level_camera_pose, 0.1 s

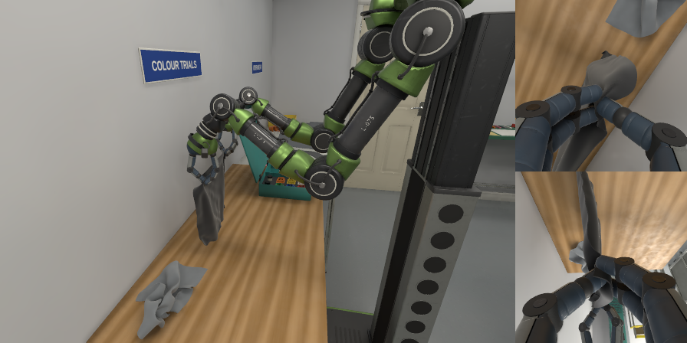R -125 324 984, -7 83 -55, 99 0 -12, 0, tips 0 -2 144, 12 4 147, -12 5 147. L -170 348 773, -3 100 1, -98 -3 -17, 0, tips 0 4 142, 12 -8 145, -12 -8 145. Base. Camera 1494, 0 38 92, 100 0 0
R469581496493583445599500488000t500500500i500500500m500500500 L457587443497600501402497483000t500500500i500500500m500500500 B500500500

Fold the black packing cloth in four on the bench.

R469585496493583445599500488000t500519489i500482491m500484492 L458592443496600501402497483000t500489494i500511495m500512495
